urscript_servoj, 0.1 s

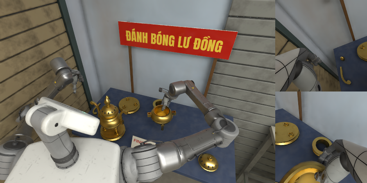R joints 41 73 -35 90 -99 70 -143, 617 -364 144, -23 30 -93, 95 -14 -28, 20, tips 16 34 133, 25 69 135, 6 71 135, -11 64 131. L joints 58 38 -24 119 44 -116 55, 649 186 321, 0 0 -100, -100 0 0, 104, tips 9 10 133, 25 -112 135, 6 -113 135, -11 -113 131. Torso joints 707. Base. Camera -203 -236 944, 78 4 -62, 2 -100 -3
servoj([0.7178, 1.2674, -0.6045, 1.5697, -1.7364, 1.2160, -2.4963]) # right
rq_move(205) # right
set_thumb([0.016, 0.034, 0.133]) # right
set_index([0.025, 0.069, 0.135]) # right
set_middle([0.006, 0.071, 0.135]) # right
set_ring([-0.011, 0.064, 0.131]) # right
servoj([1.0079, 0.6629, -0.4240, 2.0752, 0.7738, -2.0207, 0.9568]) # left
rq_move(0) # left
set_thumb([0.009, 0.010, 0.133]) # left
set_index([0.025, -0.112, 0.135]) # left
set_middle([0.006, -0.113, 0.135]) # left
set_ring([-0.011, -0.113, 0.131]) # left
set_torso([0.707])
set_base([0.000, 0.000, 0.0000])

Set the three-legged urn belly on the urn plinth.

servoj([0.7288, 1.2661, -0.6067, 1.5604, -1.7219, 1.2390, -2.4995]) # right
rq_move(242) # right
set_thumb([0.016, 0.064, 0.121]) # right
set_index([0.022, 0.048, 0.127]) # right
set_middle([0.006, 0.058, 0.130]) # right
set_ring([-0.011, 0.059, 0.129]) # right
servoj([1.0061, 0.6636, -0.4232, 2.0779, 0.7737, -2.0210, 0.9573]) # left
